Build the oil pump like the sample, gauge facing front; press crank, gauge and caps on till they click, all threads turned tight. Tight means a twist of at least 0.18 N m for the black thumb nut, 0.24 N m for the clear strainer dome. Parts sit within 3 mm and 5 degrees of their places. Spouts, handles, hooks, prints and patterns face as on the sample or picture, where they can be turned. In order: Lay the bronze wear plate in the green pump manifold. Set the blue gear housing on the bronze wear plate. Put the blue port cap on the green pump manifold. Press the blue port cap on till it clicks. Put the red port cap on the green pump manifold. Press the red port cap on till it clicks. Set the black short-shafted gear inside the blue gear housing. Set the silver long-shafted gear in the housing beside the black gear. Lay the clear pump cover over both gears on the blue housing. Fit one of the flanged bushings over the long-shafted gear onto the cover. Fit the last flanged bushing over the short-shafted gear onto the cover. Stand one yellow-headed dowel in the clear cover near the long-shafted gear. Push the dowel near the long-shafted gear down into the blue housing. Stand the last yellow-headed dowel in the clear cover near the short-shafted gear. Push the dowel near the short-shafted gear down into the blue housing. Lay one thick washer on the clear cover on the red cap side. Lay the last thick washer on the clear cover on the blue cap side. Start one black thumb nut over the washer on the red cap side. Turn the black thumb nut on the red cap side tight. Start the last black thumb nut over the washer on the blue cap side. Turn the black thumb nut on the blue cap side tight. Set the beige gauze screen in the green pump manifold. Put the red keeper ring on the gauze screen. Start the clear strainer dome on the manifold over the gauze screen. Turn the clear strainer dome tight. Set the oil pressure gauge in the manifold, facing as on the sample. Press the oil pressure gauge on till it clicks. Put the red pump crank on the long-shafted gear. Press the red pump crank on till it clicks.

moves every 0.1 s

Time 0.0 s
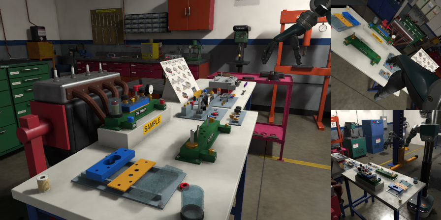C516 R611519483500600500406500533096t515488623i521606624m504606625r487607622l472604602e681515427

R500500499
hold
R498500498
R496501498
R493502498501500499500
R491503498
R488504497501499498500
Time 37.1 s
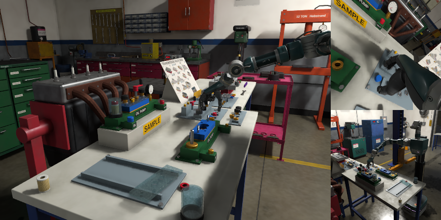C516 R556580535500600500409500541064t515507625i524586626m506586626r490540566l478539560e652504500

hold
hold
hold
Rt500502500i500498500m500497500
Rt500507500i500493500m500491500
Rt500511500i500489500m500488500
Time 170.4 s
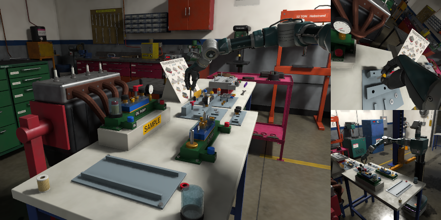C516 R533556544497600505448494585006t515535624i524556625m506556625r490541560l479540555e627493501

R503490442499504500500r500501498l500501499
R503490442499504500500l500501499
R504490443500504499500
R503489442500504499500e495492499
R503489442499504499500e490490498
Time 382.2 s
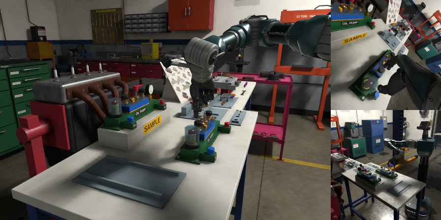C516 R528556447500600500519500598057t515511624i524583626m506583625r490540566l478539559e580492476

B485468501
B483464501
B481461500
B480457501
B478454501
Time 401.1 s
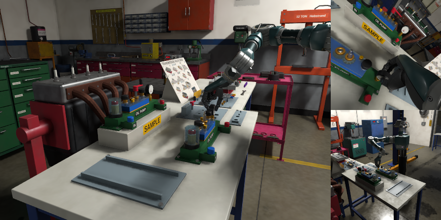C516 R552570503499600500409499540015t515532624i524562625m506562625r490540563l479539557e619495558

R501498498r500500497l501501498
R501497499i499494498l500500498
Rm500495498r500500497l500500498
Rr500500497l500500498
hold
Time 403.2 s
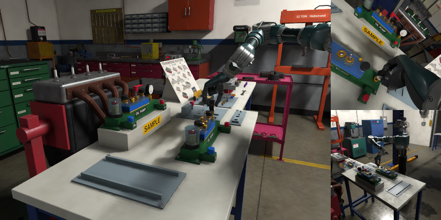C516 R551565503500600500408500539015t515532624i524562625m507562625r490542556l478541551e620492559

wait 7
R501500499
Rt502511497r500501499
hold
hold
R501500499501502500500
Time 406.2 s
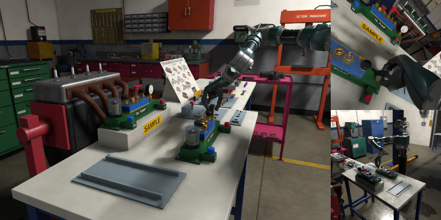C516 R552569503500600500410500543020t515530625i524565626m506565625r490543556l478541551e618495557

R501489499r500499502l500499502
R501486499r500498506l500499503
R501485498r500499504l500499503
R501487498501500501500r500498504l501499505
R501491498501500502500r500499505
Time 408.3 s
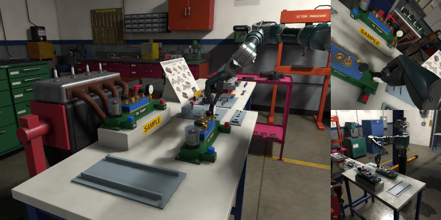C516 R552562502497600502410497543000t515541625i524551626m506552626r490540566l478539560e620492558

R501505499t500508497i498495498m500496498r500501498l501501498
R501507499t501511496i498495497m499495497r500500497
R501507499t500505499i499498499m500498500l501501497
R501510499t501508498i499495499m500497499r500500497
R501512500r500500497l500500498
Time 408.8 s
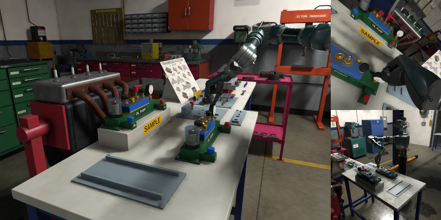C516 R552563502496600502410496542000t515543624i524550626m506551625r491540562l479540556e619493558

R501513500l500500498
R502514500r499501498
hold
R501512500
R501508500
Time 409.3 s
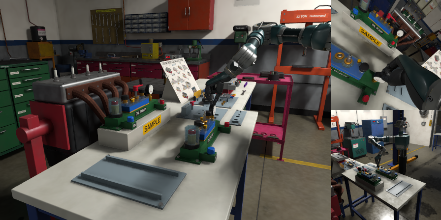C516 R552563502496600502410496543000t515543624i524550626m507551625r490541560l479540555e619493558

R501503499
R501500499
R501498499
hold
R502498499t501505498i499498499m499498499
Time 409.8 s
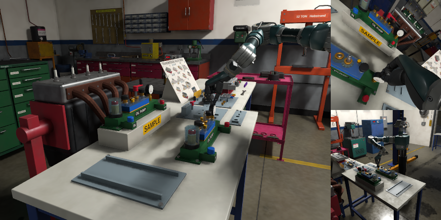C516 R552563502497600502410497543000t515542625i524550626m507551625r490541560l479540555e619493558

Rt501506498
Rt501507498i499497499m499497499r500500501
Rt501510496i499495498m500496498r500501499l500501499
Rt501508497i499497498m500497498r500501500
R501499499t501498499i500505500m500505499r500500502l500500502
Rt500487500i501512501m500513500r500500504l501499504
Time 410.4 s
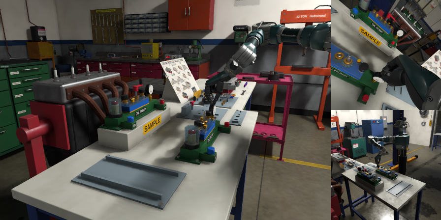C516 R552563503497600502410497543000t515543624i524552625m506552625r490541560l478541554e620492558

Rt500484501i500515501m500515501l500499503
R500499498i500512500r500500502l500500502
Rr500500502l500500502
R501501499
R501506499500500499500
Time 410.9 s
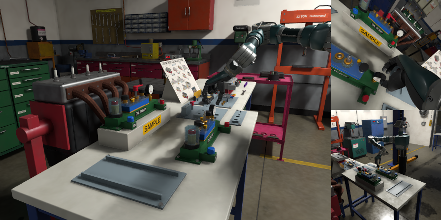C516 R552563502497600502410497543024t515528625i524567626m506567626r490541565l478540559e619492558

R501510499499500499500r500499501l501499501e498501498
R500511499499500499500e498502498
R500510499499500499500
R500510499
R500508500500500499500
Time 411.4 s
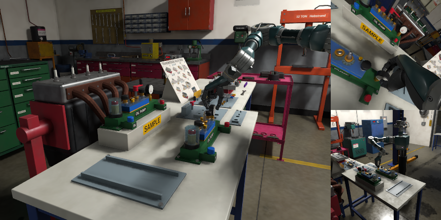C516 R552569503499600500410499543025t515527625i524567626m506567626r490540566l479539560e618494557

R501505500500500499500
R501502499
hold
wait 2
Rt500506500i500494500m500494500
hold
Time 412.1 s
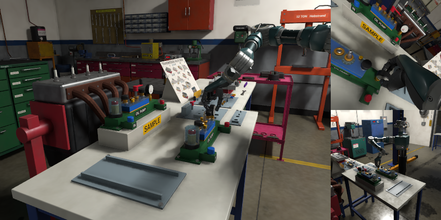C516 R552570503500600500410500543020t515530625i524564626m506564626r490540566l479539560e618495557

Rt500506500i500494500m500494500
Rt500502499i500498499m500498499
Rt500506498i499496499m500497498l500500499
Rt501510497i499495498m500495497r500500497l500500498
Rt501513496i499493498m500493497l501500497
Ri499493498r500500497
Rr500500497l501501497
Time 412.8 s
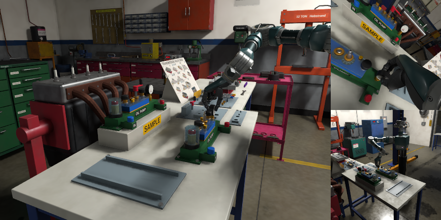C516 R552570503500600500410500543015t515533624i524562626m506562625r490540563l479539557e618495557

R501498499t501511497r500500497
R501497499r500500497l500500498
Rr500500497l500500498
hold
Rr500501497l500501498
hold
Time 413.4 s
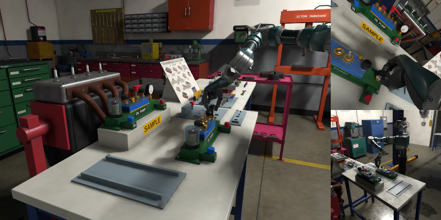C516 R552570503500600500410500543015t515532624i524562626m507562625r490540559l479539554e618494557

hold
R501498498t500506499i499497499m500497499
R501499498t500501500i500500501m500499500r500499501l500500501
Rt500499500i500501500m500501500
Rt500498500i500501500m500502500
R501499499t500498499i500502499m500502499
R501497499t500497500i500503500m500503500
R501491499t500494500i500506500m500505500r500500502l500500502
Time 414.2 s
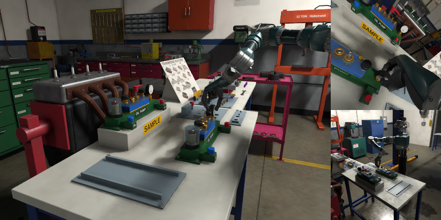C516 R552569503500600500410500543021t515529624i524565626m507566625r490540558l478540553e618494557

R501484499i500505500l500500503
R500476501t500496500r500501504l500500503
R500473505r500500504l500500503
R497483522r500499503
R493496540499499500500r500500502l500500502
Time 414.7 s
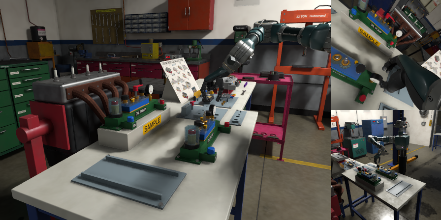C516 R551559506500600500409500542031t515524624i524570626m507570626r490540563l478540557e623490560

R491505552r500500503l501499502
R491507554499500501500e528504515
R491507552
R491506551500500501500
R492507551
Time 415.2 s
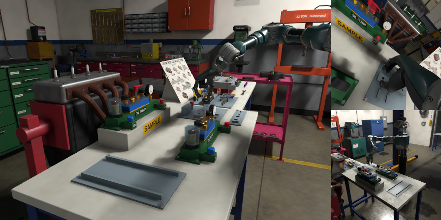C516 R546563534500600499409500542031t515524624i524570626m507570626r491540566l479539559e637493568

R491507552499500501500i499499500
R491507553
R491507553
R491506552500500501500
R492507550e500503500
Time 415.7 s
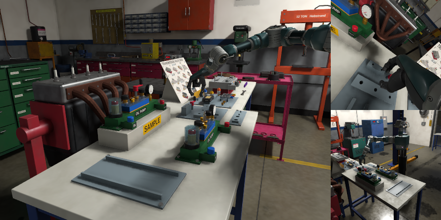C516 R541566559499600497409501542031t515524624i523569626m507570626r491540566l479539559e642496570

R493507545500500501500e494500498
R494507537e494503498
R496508525500500501500e493506498
R499511513
R500508503
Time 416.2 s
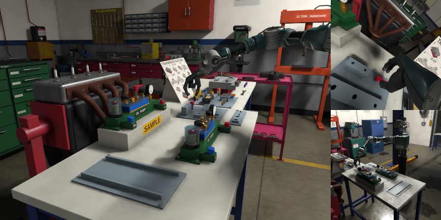C516 R537572579498600496409500542031t515524624i523569626m507570626r491540566l479539559e640497569

R500504499
R501501498500500500500
hold
hold
R502506499
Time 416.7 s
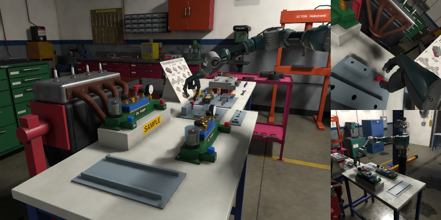C516 R537573580498600496409500541031t515524624i523569626m507570626r491540566l479539559e639498569

R502513499
R502519499500499500500
R501519499
R501517498
R501513498
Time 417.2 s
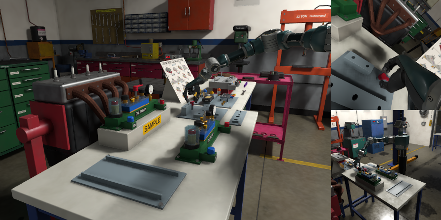C516 R537582580499600496409500541031t515524624i523569626m507570626r491540566l479539559e637501568

R501507498
R502503498
hold
R502500499
hold
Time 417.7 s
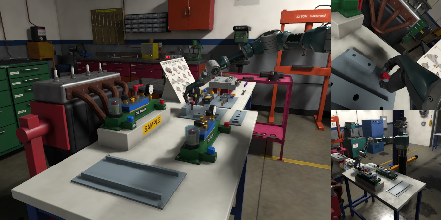C516 R537584580498600496409500541031t515524624i523569626m507570626r491540566l479539559e637502568

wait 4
R501498498
hold
hold
R501499498
hold
Rt500503500i500496500m500496500
Rt500505500i500494500m500494500
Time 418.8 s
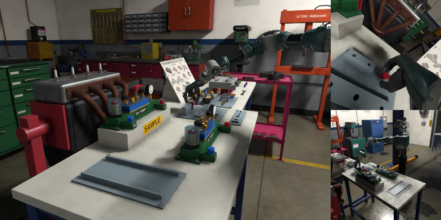C516 R537584580498600496409500541030t515524624i523569626m507569626r491540566l479539559e637502568

Rt500505500i500494500m500494500
Rt500505500i500494500m500494500
Rt500504500i500494500m500494500
Rt500504500i500493500m500494500
Rt500502499i500498499m500498499
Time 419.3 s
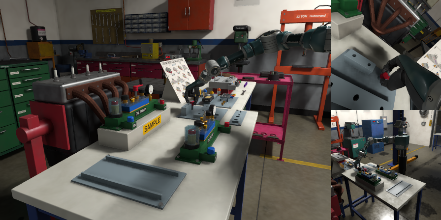C516 R537584580498600496409500541017t515530625i524561626m507562626r491540566l479539559e637502568

Rt501507498i500497498m499497498r500501499l500500499
Rt501511497i499496498m499495497r500500497l500500497
Rt501512497i499494498m499494497l501500497
R501498498t501512497m500493497r500500497
R501492498i499494498r500500497l501501498
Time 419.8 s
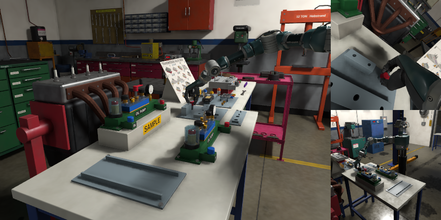C516 R537584580498600496409500541014t515531624i524560625m506561626r491540563l479539557e637502568

R501483498t500508498i499496499m500495498l500500498
R501473494r499500497l500500498
R501468487r499500497l500500498
R501472471l500501498
R502480455501500499500
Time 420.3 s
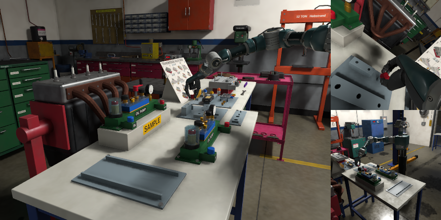C516 R538572574498600496409500541014t515531624i524560626m506561626r490540559l479540553e640498569

R501486445i499495499r500501498l500501498e493491497
R501489442t500510497i499495498m500494498
R502491443t500511497i499494498
R502491444m500493497r500501499l500501499
R501490444501500500500
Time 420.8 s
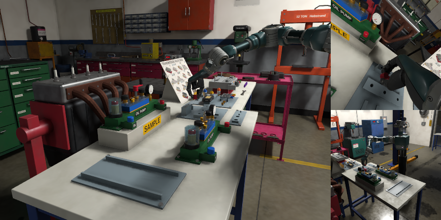C516 R538567549499600497409500541014t515531624i524559625m506561626r490541557l478541552e635494567

R501490443t501512496r500502499
R502491443e475494487
R502491443500500499500e472492484
R502491444e470492481
R502491444
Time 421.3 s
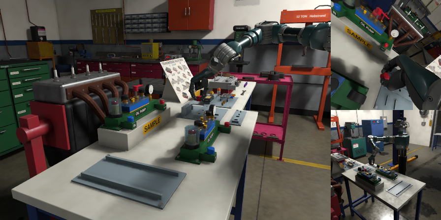C516 R538562517499600498409500541014t515531624i524559625m507561626r490542556l478542551e622491560

R502490444t501510498i499496499
R502490444501500499500t501509498m500494498
R501491443t501510497
R501491444t501509498i500497499m499495498
R502493450m499495498
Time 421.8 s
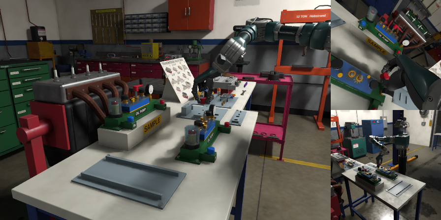C516 R539557488500600499409500541014t515531624i524559626m507561626r490542556l478542551e606488546

R502495457i499496499e478496472
R501501470e484498478
R501506482
R501507493
R501504497
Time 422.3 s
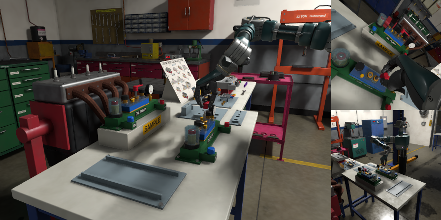C516 R539558474500600499409501541014t515531624i523559626m506561626r490542556l478542551e599488536

R501501499
R501500499501500500500
hold
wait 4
R501500499
hold
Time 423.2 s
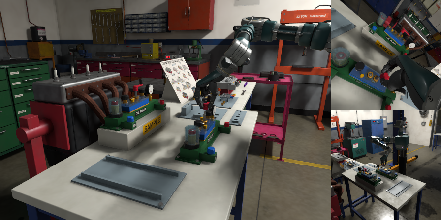C516 R539559475500600500409500541014t515531624i523559626m506561626r490542556l478542551e599488536

hold
R500502498503500499500
R499503497505501497500
R500504497504501497500
R501504498
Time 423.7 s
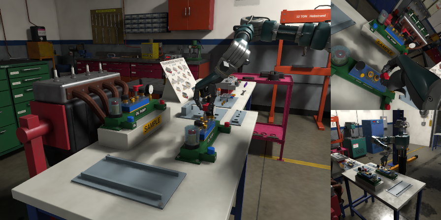C516 R539560474503600504409501542014t515531624i523559626m506561626r490542556l478542551e597488533

R501505500
R501505499
R501506499
R501506498
R501505498
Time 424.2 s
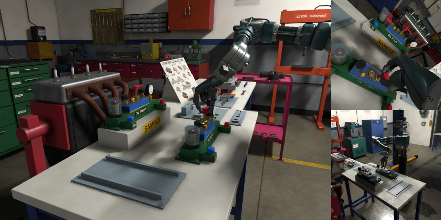C516 R539563474504600505409501542014t515531624i523559626m506561626r490542556l478542551e596490532

R501503499
R501501499
Rt500508498
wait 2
Rt500504499i500498499m500497499
R501499499t501500500i500500501m500499500
R502499498t500499500i500501500m500501500
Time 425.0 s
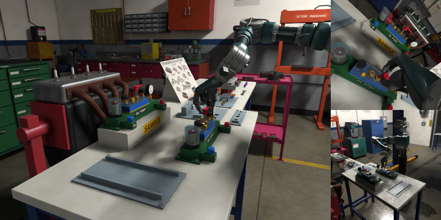C516 R539564474504600505409501542016t515530625i524560626m506562626r490542556l478542551e596490532

Rt500499500i500502500m500502500
R502499498t500498500i500502500m500502500
R501497499t500497500i500503500m500503500
R501492499t500495500i500507499m500506499r500500503l500499503
R501487499t500497500i500506499r500499504
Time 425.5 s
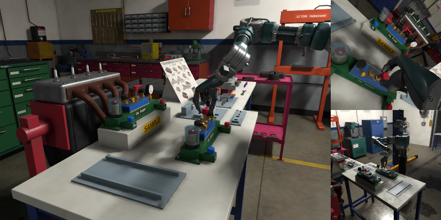C516 R539563474504600504409501542024t515527625i524564626m506566626r490542557l478542551e596490532

R502488500499500503500m500503499r500497504l501498506
R503493501498500505500i500501500m500499500r500498505l500499503
R503497501498500505500m500499500r500499505l500500503
R502498500498500504500l500500502
Rr500500502
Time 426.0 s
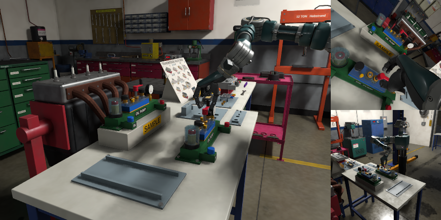C516 R540559475497600502409497542028t515525625i524568625m506568625r490540564l478540557e598488535

Rt500501500r500500502
Rl501500501
hold
Rt500504500i500497500m500497500l501499501
Rt500506500i500495500m500495500
Ri500495500m500495500
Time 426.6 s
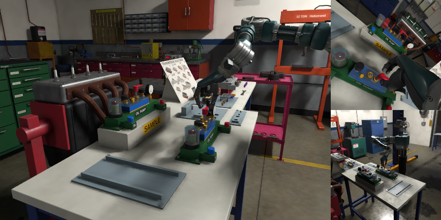C516 R540559475497600501409496542022t515529625i524566625m506566625r490540566l479539559e598488536

Rt500505500i500495500m500495500
Rt500505500i500495500m500495500
Rt500505500i500495500m500495500
Rt500505500i500495500m500495500
Rt500505500i500495500m500495500
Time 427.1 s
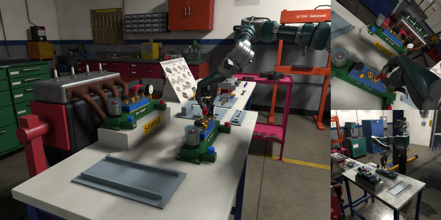C516 R540559475497600501409496542005t515537625i524557626m506557625r490540566l479539559e598488536

Rt500505500i500494500m500495500
Rt500506500i500494500m500495500
R501500499t500504499i500498499m500499499
R501503499t500508497i499497498m500497498r500500498l500500499
R501506499t501512496i498495498m500495498r500500497l500500497
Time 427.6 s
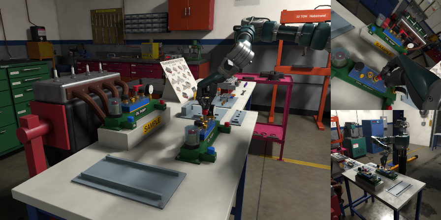C516 R540560475496600501409496542000t515543624i524552625m506553625r490540565l479539559e598489536

R501508499t501508497i499496499m500496499l501500497
R501511499t501507498r500500497
R501513499r500500497l500501498
R501514499
Rr500501498
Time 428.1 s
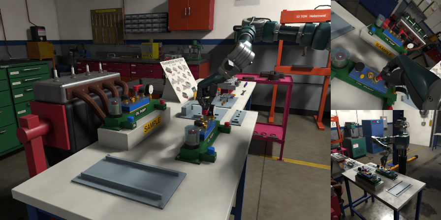C516 R539560474495600501409495542000t515543624i523551625m506551625r490540561l479540555e598489535

hold
R501509500
R502506500
R502503500
R502501499
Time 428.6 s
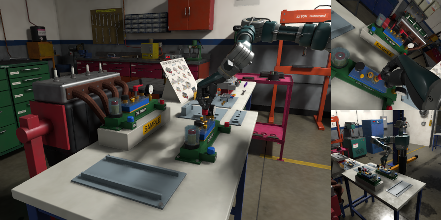C516 R539560475496600501409496542000t515543624i523551625m506551625r491541560l479540555e598489536

R502500499
hold
Rr499501499l500501499
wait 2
R501500499t501501499i500502500m500502500r500500501l500499501
Rt500490500i501511501m500510500r500500502l501498503
Rt500483500i500515500m500515500l500499502
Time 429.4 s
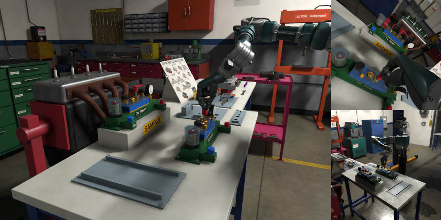C516 R540560475496600501409496542000t515542624i524554625m506554625r490541561l478540555e598489536

Ri500514500m500514500r500500502l500500502
Rt500490500i500510499r500500502l500500502
Ri500504500r500500502
R500503499500500499500i500501500r500500502l501500502
R500507499500500498500r500500502
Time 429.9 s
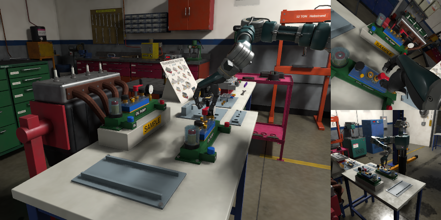C516 R540560475497600501409497542027t515526624i524569625m506568625r490541564l478539558e598489536

R499509499499500498500
R499508499r500499501l500500501
R500506499499501499500r500499501
R501503499
hold
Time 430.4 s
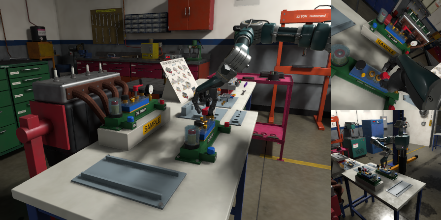C516 R539564475500600500410500543028t515526624i524568625m506568625r490540566l478539560e598491535

R501500499
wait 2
Rt500504500i500496500m500496500
hold
Rt500504500i500496500m500496500
Rt500504500i500496500m500496500
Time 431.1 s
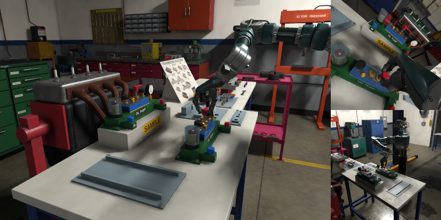C516 R539564475500600500410500543019t515530624i524564625m506564625r490540566l478539560e598491535

Ri500496500m500496500
Rt500503500i500496500m500496500
Rt500501500i499500500m500499500
Rt500506498i499499499m500498499r500500499l501500499
Rt501510497i499497499m500497498r500500497l501500497
Rt501511497i499495499m500495498
